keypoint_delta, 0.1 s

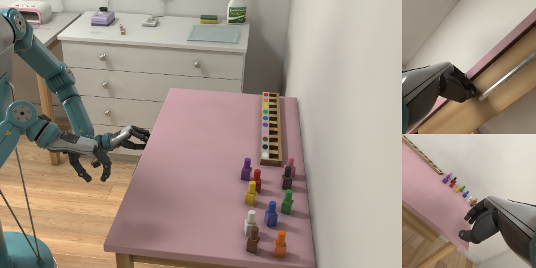R -239 682 950, 30 95 -4, 95 -31 -11, 28, tips 15 25 124, 21 68 125, 4 68 125. L -148 851 1368, 93 34 -12, -34 94 4, 0, tips 15 -42 124, 22 -51 124, 4 -49 125. Base. Camera 1560, 1 51 86, 100 -3 0

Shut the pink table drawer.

R501501500504498500496501501t500499500i500501500m500500500 L496501502500501499500501499t500498499i500498501m500500501 B500500500
